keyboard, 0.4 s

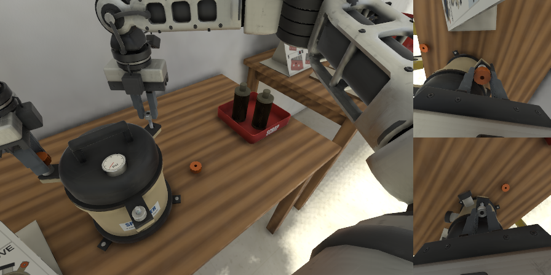R -138 294 379, 0 100 0, 100 0 -3, 20. L -323 306 245, 0 100 0, -54 0 84, 34. Base. Camera 508, 0 70 71, 100 0 0

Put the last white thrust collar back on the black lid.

R> f24 x19 L> x33
